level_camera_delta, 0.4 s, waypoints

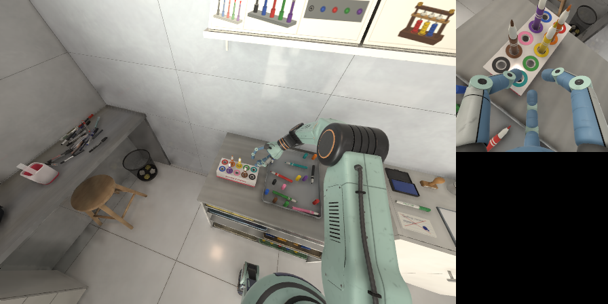R 153 675 455, -69 72 -11, 5 20 98, 34, tips 0 -26 147, 21 13 147, -21 13 146. Base. Camera 787, 0 79 61, 100 0 0

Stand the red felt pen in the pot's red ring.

R579511486489522448501t500500500i501500500m500500500 B500500500
